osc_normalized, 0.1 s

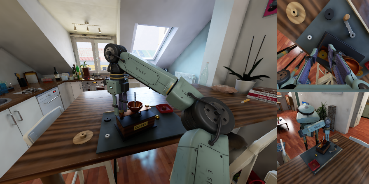R 606 194 130, 1 1 -100, 96 -29 0, 32. Base. Head 13 19. Camera 247 21 352, 92 21 -33, 22 -97 0

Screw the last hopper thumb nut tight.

[-0.015, 0.003, 0.002, -0.005, -0.008, 0.335, 0.47, 0.000, 0.000, 0.000, 0.000, 0.000]
